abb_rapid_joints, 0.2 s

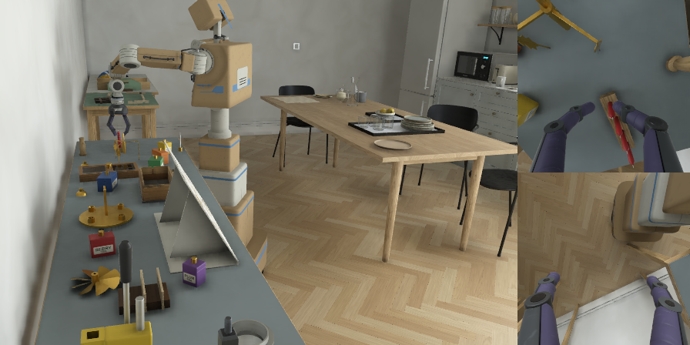R joints 114 62 -107 141 -84 9 77, 262 -342 195, 0 0 -100, 0 100 0, 126, tips 0 -74 146, 0 74 147. L joints 101 38 -120 92 -65 7 -25, 415 325 105, 0 0 -100, 98 22 0, 26, tips 0 22 146, 0 -21 147. Torso joints 529. Base. Camera -785 2343 653, 22 -92 -31, -97 -24 3
T_ROB_R: MoveAbsJ [114.0,62.4,-107.4,140.6,-83.7,9.0,76.9], vmax, fine, tool0;
T_ROB_R: g_MoveTo 126.1;
T_ROB_R: Set_thumb [0.0,-74.5,146.1];
T_ROB_R: Set_index [0.0,73.8,146.7];
T_ROB_L: MoveAbsJ [100.5,38.5,-120.1,92.0,-65.5,6.7,-24.5], vmax, fine, tool0;
T_ROB_L: g_MoveTo 25.9;
T_ROB_L: Set_thumb [0.0,21.6,146.2];
T_ROB_L: Set_index [0.0,-20.9,146.9];
Set_torso [529.4];
Set_base [0.0,0.0,0.0];

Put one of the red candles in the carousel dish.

T_ROB_R: Set_thumb [0.0,-74.4,146.1];
T_ROB_R: Set_index [0.0,73.6,146.8];
T_ROB_L: MoveAbsJ [99.9,34.5,-117.9,88.4,-67.2,8.0,-16.7], vmax, fine, tool0;
T_ROB_L: Set_thumb [0.0,21.7,146.3];
T_ROB_L: Set_index [0.0,-21.2,147.0];
Set_base [0.2,-0.1,0.0];
